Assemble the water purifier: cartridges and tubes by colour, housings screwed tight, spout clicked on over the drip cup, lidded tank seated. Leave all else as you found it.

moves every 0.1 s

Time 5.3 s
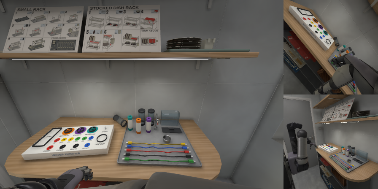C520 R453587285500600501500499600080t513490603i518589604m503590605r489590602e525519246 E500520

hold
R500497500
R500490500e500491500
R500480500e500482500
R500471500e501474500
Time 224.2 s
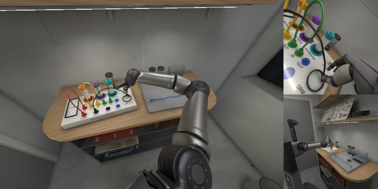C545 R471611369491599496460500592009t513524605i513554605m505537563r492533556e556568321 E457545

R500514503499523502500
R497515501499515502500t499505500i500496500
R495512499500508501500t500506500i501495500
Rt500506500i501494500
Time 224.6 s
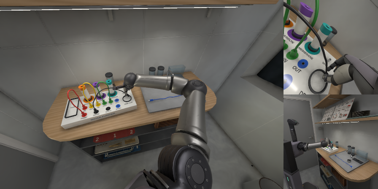C545 R471616370488599497476500597003t513528605i513550606m505537563r492533556e554568322 E457545

Rt500505500i500494500
R500500499500500500500t500505500i500495500
Rt500505500i501494500
R500500499t500506500i501494499
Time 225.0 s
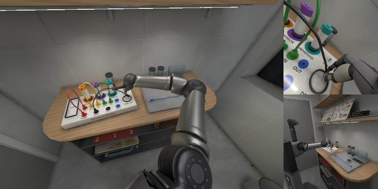C545 R470616370488599497477500597000t513531606i514546606m505536563r492533556e553568323 E457545

Rt500508499i501493498
Rt499506499i500496499
Rt502522491i504479491m500500498r500500499
Rt505537479i508464478m500500497r500500497
Rt507547466i511455464
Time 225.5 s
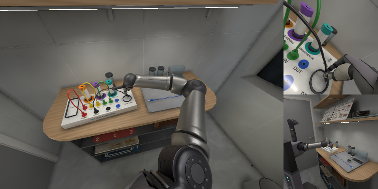C545 R470616370488599497477500597000t513532606i513546606m505537561r492533555e553568323 E457545

Rm500500497
Rm500500497r500500498
Rr500500498
Rt507546467m500500497r500500498
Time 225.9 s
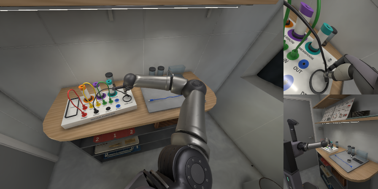C545 R470616370488599497477500597000t513533605i513547606m505537557r492533551e553568323 E457545

Rr500500498
Rm500500497r500500498
Rr500501498
R500495499m500500498r500501498
R500485498500500501500m500501498
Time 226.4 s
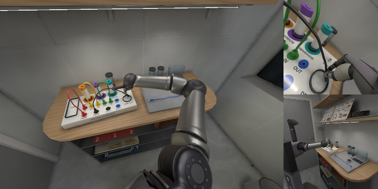C545 R470615370488599497477500597000t513534605i513547607m505537554r492534548e553567323 E457545

R495477490498499506500r500501499
R487473476496498515500r500501499
R479476459493496524500
R473481447491495531500r500501499
